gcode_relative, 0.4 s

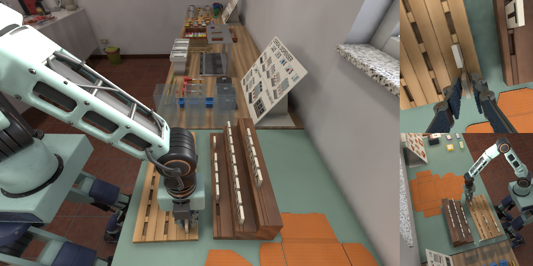R 467 -86 56, 0 -1 -100, 100 7 0, 19. Base. Camera 518 -292 580, -3 72 -69, 100 3 -2

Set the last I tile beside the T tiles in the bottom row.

G91 G1 X0.0 Y0.0 Z0.0 A0.0 B0.0 C0.0 S0.0
